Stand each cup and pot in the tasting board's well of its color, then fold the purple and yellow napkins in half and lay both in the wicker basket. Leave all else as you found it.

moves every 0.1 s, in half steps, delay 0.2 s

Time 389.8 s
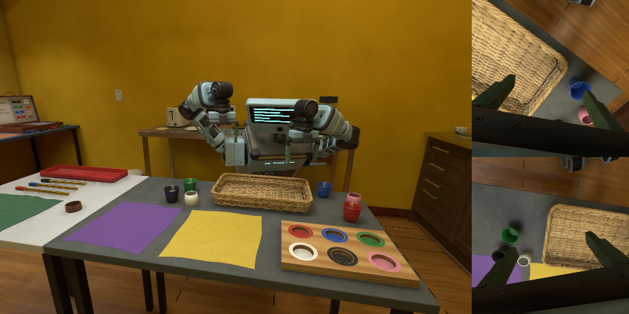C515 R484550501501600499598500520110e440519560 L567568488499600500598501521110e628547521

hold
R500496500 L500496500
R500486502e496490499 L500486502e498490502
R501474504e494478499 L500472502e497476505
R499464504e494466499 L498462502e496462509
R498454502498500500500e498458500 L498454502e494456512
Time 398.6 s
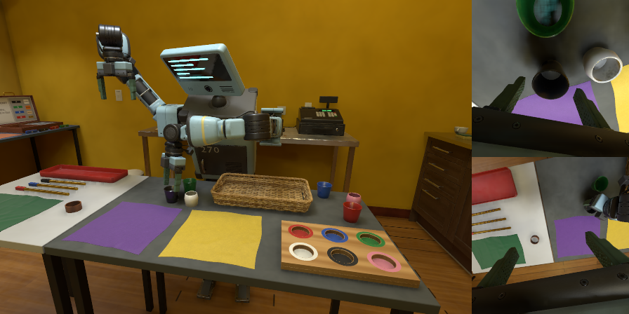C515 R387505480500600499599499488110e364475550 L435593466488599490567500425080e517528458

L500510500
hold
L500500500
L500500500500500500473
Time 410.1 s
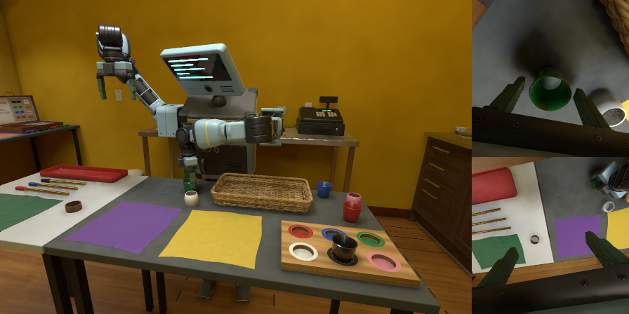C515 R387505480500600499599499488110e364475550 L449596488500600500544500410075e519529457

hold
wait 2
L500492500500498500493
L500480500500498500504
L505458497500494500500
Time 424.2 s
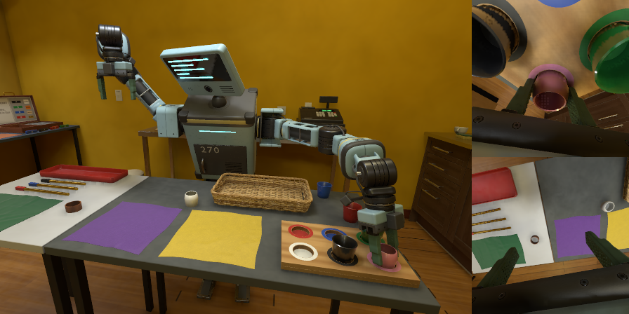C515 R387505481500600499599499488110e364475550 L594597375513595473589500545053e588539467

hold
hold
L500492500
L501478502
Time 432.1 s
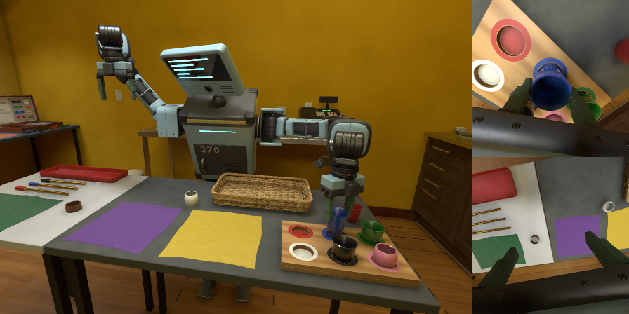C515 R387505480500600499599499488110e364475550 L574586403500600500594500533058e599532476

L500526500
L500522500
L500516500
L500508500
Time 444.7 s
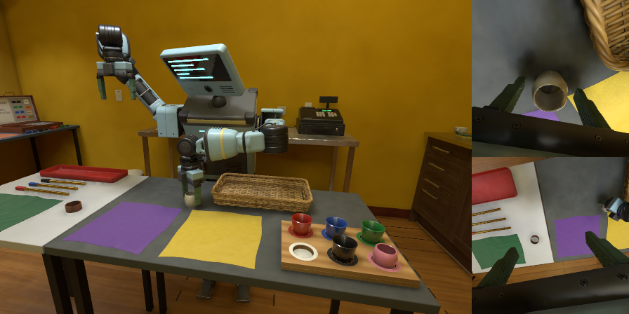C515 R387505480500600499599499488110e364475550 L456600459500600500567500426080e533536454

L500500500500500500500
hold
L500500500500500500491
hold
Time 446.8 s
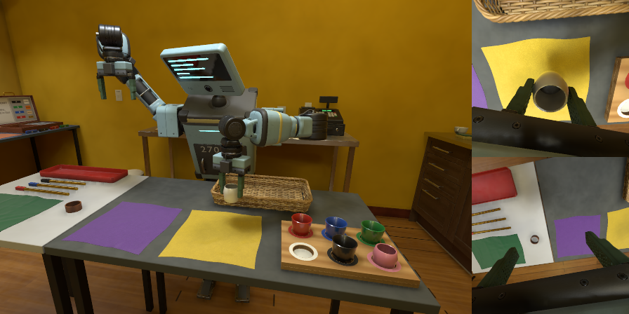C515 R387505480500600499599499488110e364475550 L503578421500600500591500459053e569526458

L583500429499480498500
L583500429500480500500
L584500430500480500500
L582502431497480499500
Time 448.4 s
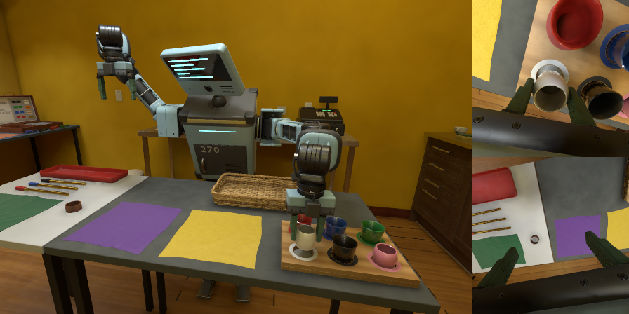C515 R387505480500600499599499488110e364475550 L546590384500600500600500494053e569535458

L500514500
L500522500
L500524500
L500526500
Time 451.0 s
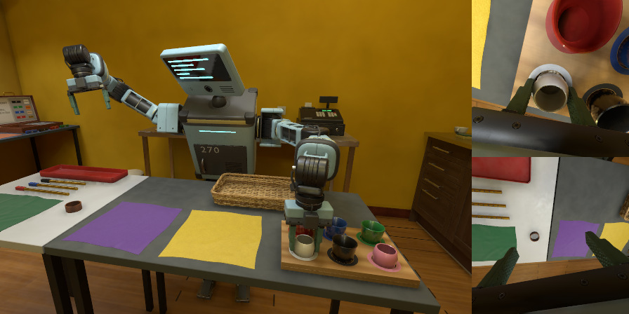C515 R353521489524596487595479523110e342506565 L546597384501600500600499494053e569539458

R480592482484452486500e472592484
R494596471483448487500e476592468
R511594460482444490500e481590453
R528592453480440491500e489588443
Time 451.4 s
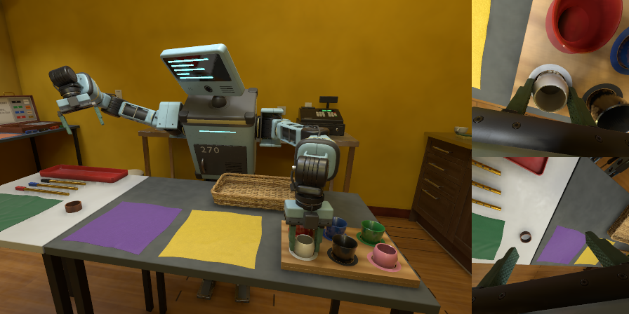C515 R347540487539591487579474556110e336526562 L546597384501600500600499494053e569539458

R544586445479436492500e494584433
R554578439480440494500e502572422
R550570432490460499500e508554420
R543566432501484506500e512540423
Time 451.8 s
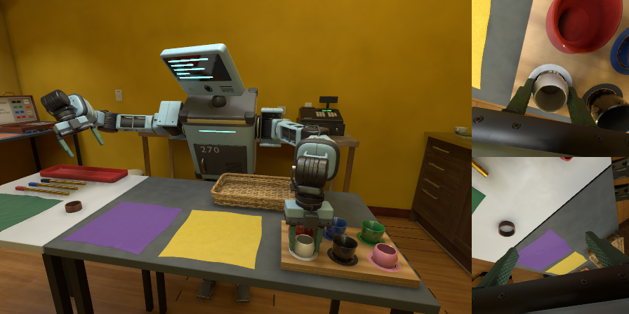C515 R356561474550586495539482590110e335543548 L545597384500600500600500494053e569538458

R542560430506494513500e515524428
R543554432505496516500e518520430
R545544435503494517500e520508429
R544536438503492520500e523500430
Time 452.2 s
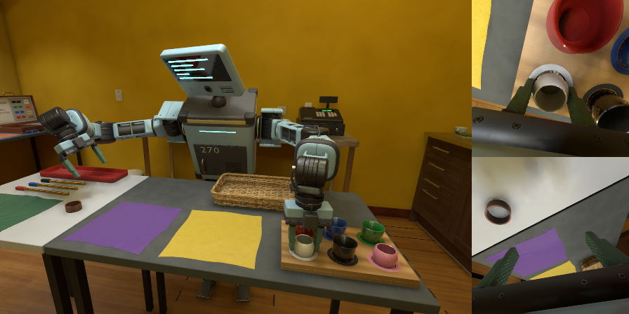C515 R365574459544590502532482593110e338550531 L545597384500600500600500494053e569539458

R543528439499492522500e525498433
R543522443497492523500e525490438
R537516449497492523500e526486442
R533510454497492523500e526484447
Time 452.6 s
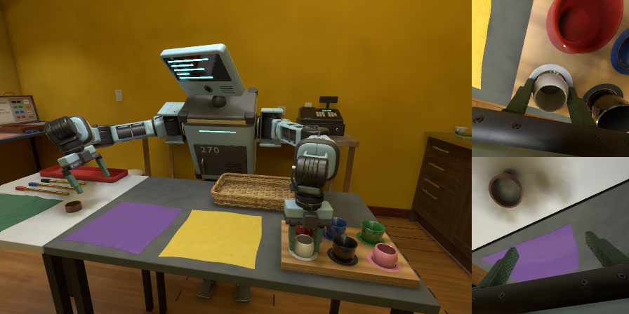C515 R375581446529595505528486595110e343550516 L545597384500600500600500494053e569539458

R530506456495494522500e524482455
R525502461495494522500e523478460
R521500466495494519500e521482466
R517500473496496516500e518486472
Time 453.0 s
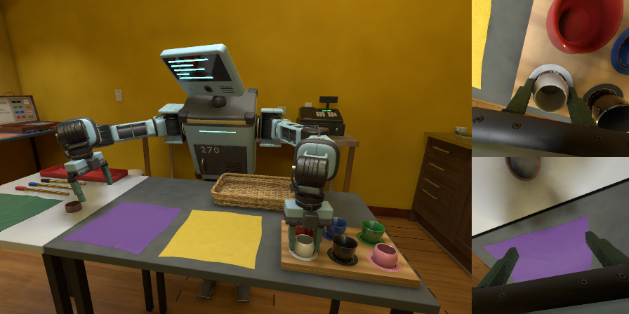C515 R381582437515599503526493596110e349546506 L545597384500600500600500494053e569539458

R513498478497496514500e516486476
R510496482497496511500e513486483
R506498487498498508500
R504498491
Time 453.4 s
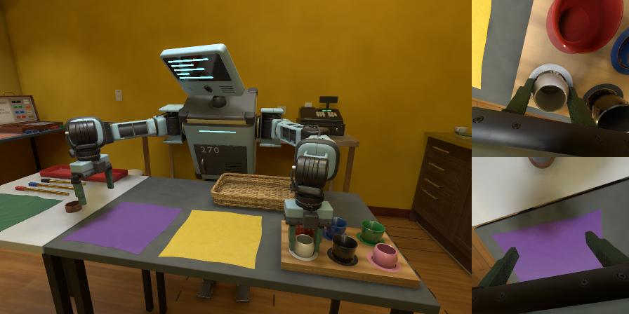C515 R384582431502600501522499597110e352543500 L545597384500600500600500494053e569539458

hold
R500500500498500501500
hold
R500500500500500500500
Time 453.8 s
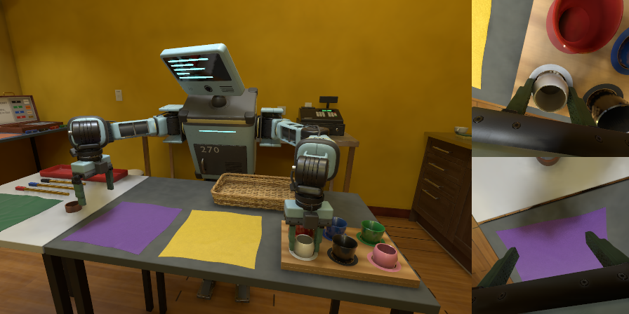C515 R385582430500600500522500597110e353542500 L545597384500600500600500494053e569538458

L500502500500500500527
hold
hold
L502500499
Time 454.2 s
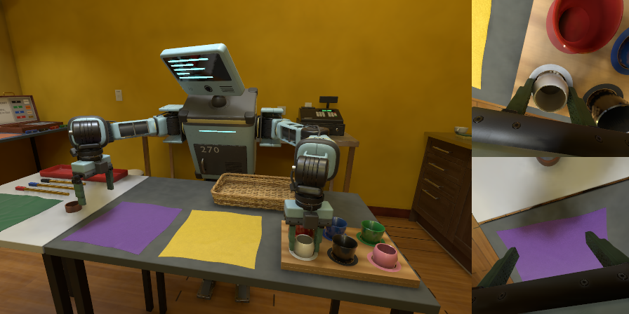C515 R385582430500600500522500597110e353542500 L545597384500600500600500494063e569539458

L500498500
R500502500 L500486500
R500504500 L500468500
R500508500 L492442502500496500500
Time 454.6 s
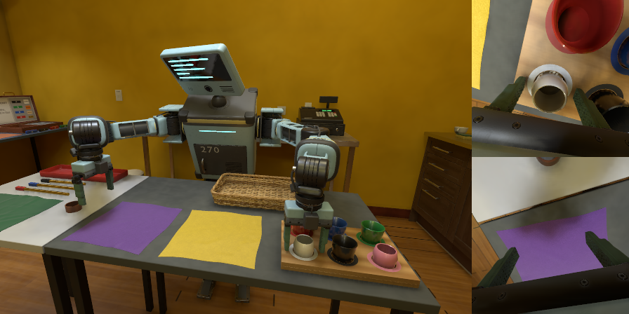C515 R385582430500600500522500597110e353542500 L546597384500600500600500494080e569538458

R501512502 L479422508500492500500
R501514502 L452428517503482501500
R500514500 L426446524504472500500e473466493
R499514498 L406470529507466500500
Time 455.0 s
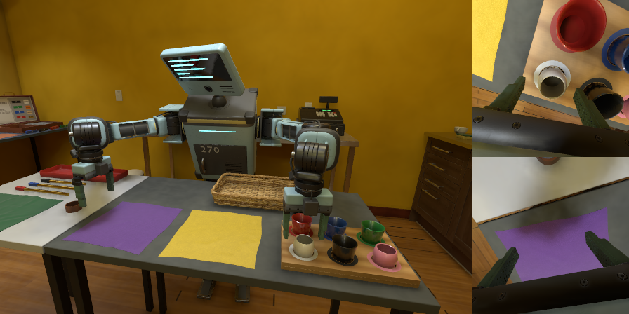C515 R385584431500600500522500597110e353543500 L541583386500600500600500501080e568532458

R499516498 L396490533507464500500
R500516500 L394502534505464501500
R501516502 L391504533505462501500
R500514500 L394504534505462501500
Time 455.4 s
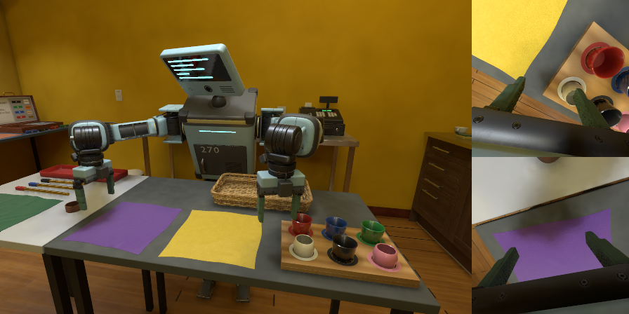C515 R385587430500600500522500597110e353545500 L522579392499600504597500524080e560529456

R500514500 L392506535507464503500
R500516500 L391506533505462504500
R500516500 L393504532505462504500
R498516501 L393504535505462504500
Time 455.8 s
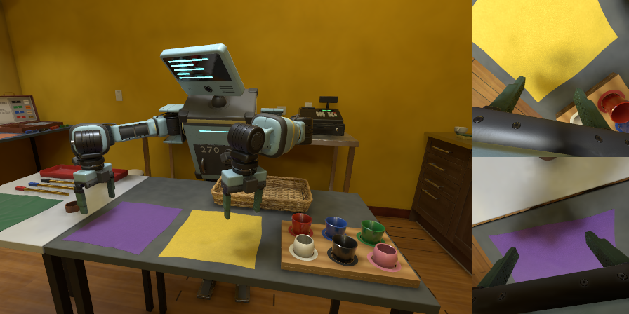C515 R385590430500600500522500597110e353546500 L499580399496600508587500549080e548530454

R500516500500500500460 L393504535505462504460
R500516500500500500460 L393504532503464505500e437500503
R500514500500500500460e498500501 L393504532503464505500e432496508
R500514500500500500460 L393508535503462505500
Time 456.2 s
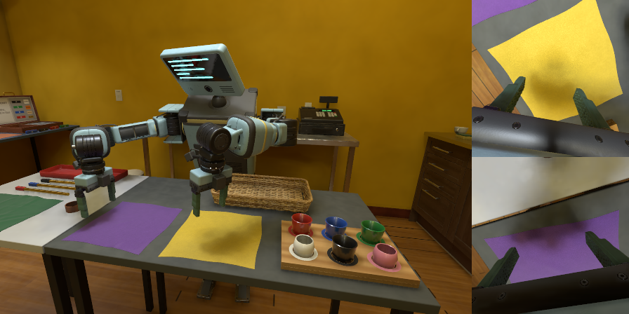C515 R385594430500600500522500597094e353548500 L472581407490599509567500574064e535530454

R500514500500500500460 L393512535503462505500
R500516500 L396526533503464505500
R500516500 L403538529501464506500
R500516500 L423558523501466506500
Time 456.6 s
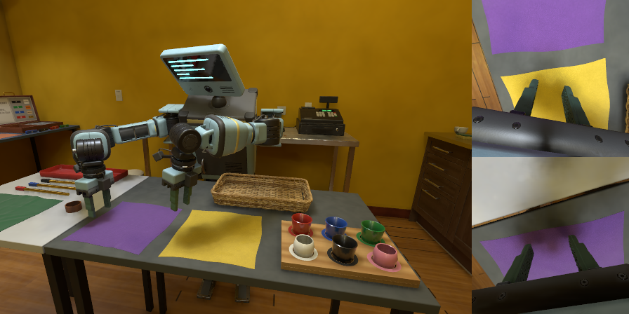C515 R385597430500600500522500597044e353548501 L452583414485598509547500588040e519532457

R500514500 L445572517500468504500
R500510500 L470564509499478503500
R500506500 L488544503499490503500
L497522499
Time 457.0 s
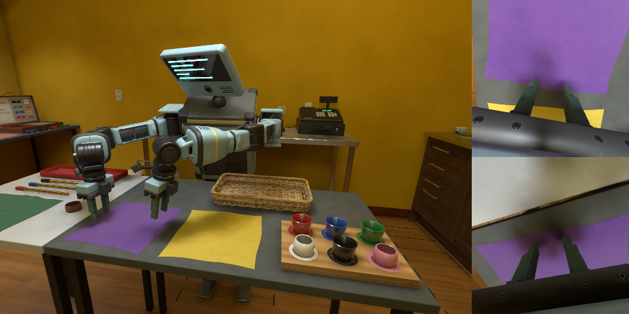C515 R385600430500600500522500597040e353549501 L437596419480598505525500597040e511539460

hold
R500500500
hold
hold
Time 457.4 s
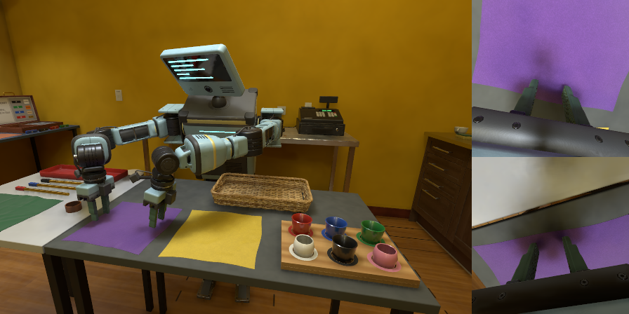C515 R385600430500600500522500597040e353550501 L436600419479598505522500597040e511541460

R502502499 L500502500
R502506499 L499506503
R502512499 L498516501
R500514500 L498522501
R500512500 L498520501
R500508500 L498512501
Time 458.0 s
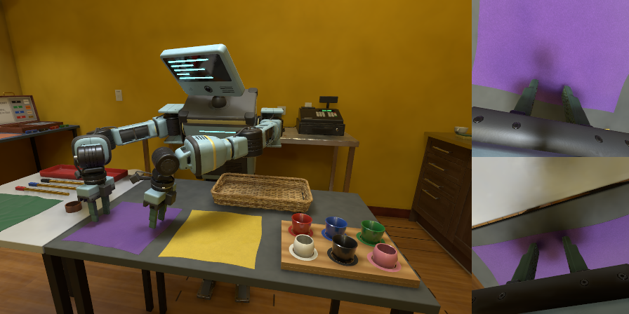C515 R385603430500600500522500597040e353551501 L436603419479598504522500597040e511542460

R501510502 L497508499
L497508499
R500508500
hold
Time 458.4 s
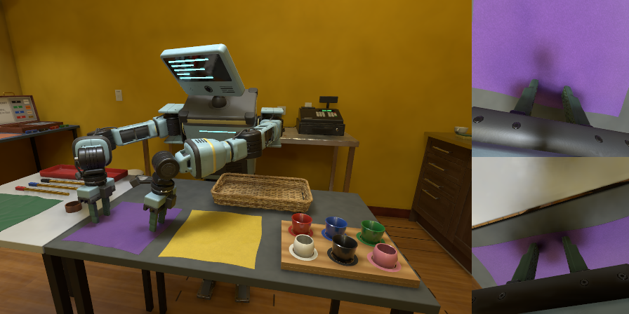C515 R385603430500600499522501597040e353551501 L436604419479598504522500597040e510543460

hold
R503508501502500499490 L500508500500500500490
R503508501502500499490 L500508500500500500490
R504508500502498499490 L502508499500500500490
R504508502502498499490 L502508499502500499490
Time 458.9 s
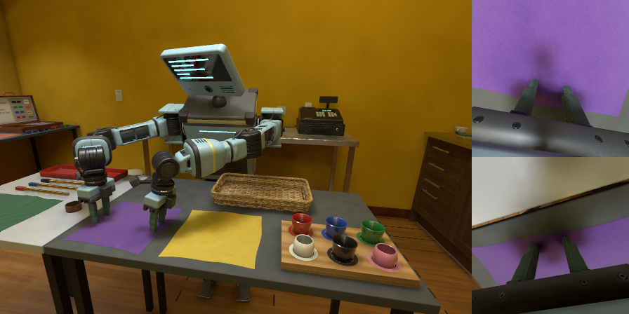C515 R385603430500600500523501597032e353551501 L436604419479598504522501597031e511543460

R505508501502500499490 L503508498502500499490
R504508500502500499490 L504508500500500500490
R504508500502500499490 L504508500500500500490
R505508501502500499494 L505508501502500499494
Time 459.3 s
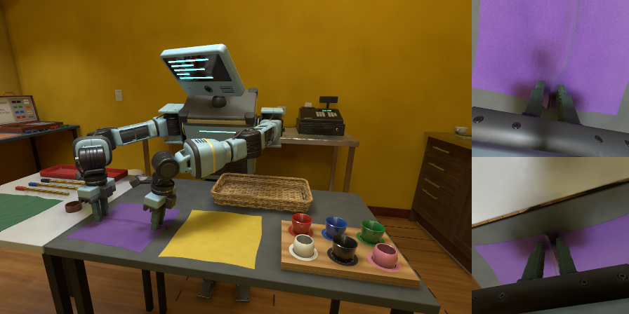C515 R386603430500600500522501597014e353551500 L436604419479598504522500597014e511543460

R505508501502500499495 L504508500502500499494
hold
hold
hold
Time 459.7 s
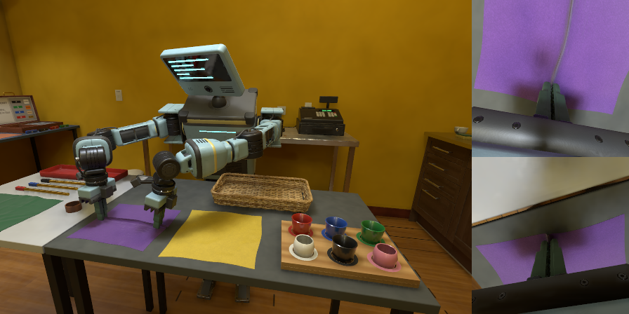C515 R386603430500600500522500597003e353551500 L436604419478598505523500597002e512543459

hold
R505490501 L505490501
R509470504 L508468505
R516438507500500500495 L514436508
R523414512 L522414513
R529400513 L529400513
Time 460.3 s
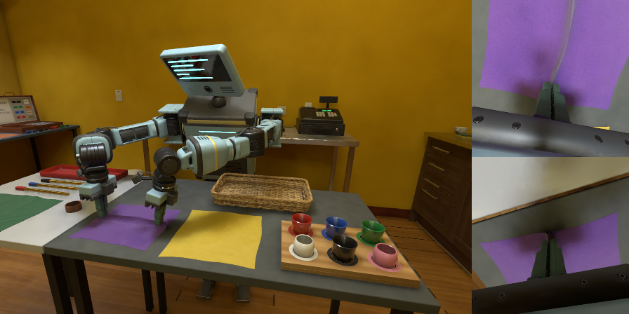C515 R388596431500600500522500598002e353549500 L438597420479598505522500597002e515539458

R532398511e510456485 L532398514
R539398514e509442488 L540398516500498500500
R548400518502498499500e512426488 L549402519
R562412521e518424484 L564412524
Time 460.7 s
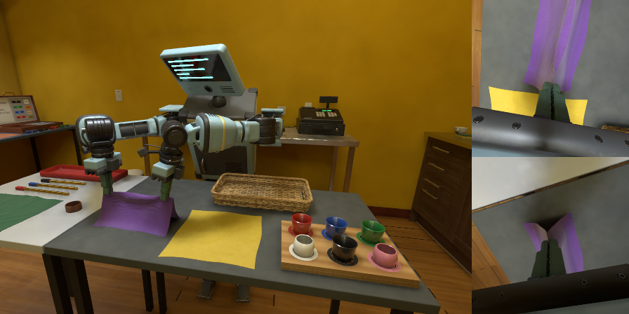C515 R396572434500600500522500598002e355539497 L446573423479598504522501598002e525526456

R575422523 L574424525502500499500
R588442526e529444482 L588446529502498499500
R597460528499498498500e535438481 L596462531
R602478529e541454475 L604478533
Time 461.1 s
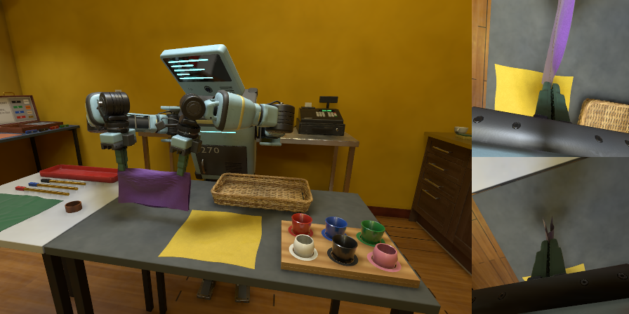C515 R410558439500600500521500598002e360525494 L460559428479598504521501598002e542518456

R608490531e547476466 L607490533
R608496531502498499500e551484464 L606498532502498499500
R608496531e558480465 L606498532
R608494531 L607498533
